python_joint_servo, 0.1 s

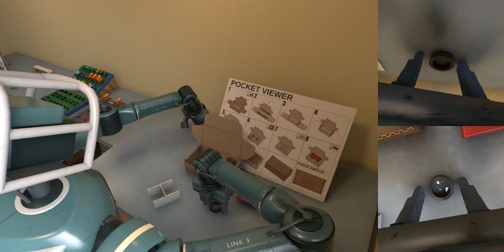R joints 102 49 -105 125 -94 79 -106, 392 -169 17, 14 0 -99, 3 -100 1, 56. L joints 85 5 -82 35 -109 70 -154, 712 95 17, 40 -4 -92, 10 100 0, 54. Torso joints 253. Base. Camera -78 -476 744, 62 51 -60, 59 -80 -7
right.servo_j([1.784, 0.850, -1.831, 2.176, -1.649, 1.378, -1.842])
right.gripper.move(0.056)
left.servo_j([1.492, 0.087, -1.430, 0.618, -1.904, 1.214, -2.684])
left.gripper.move(0.054)
torso.move(0.253)
base.move(0.000, 0.000, 0.000)

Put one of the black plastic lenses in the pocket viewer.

left.servo_j([1.493, 0.082, -1.429, 0.610, -1.902, 1.214, -2.688])
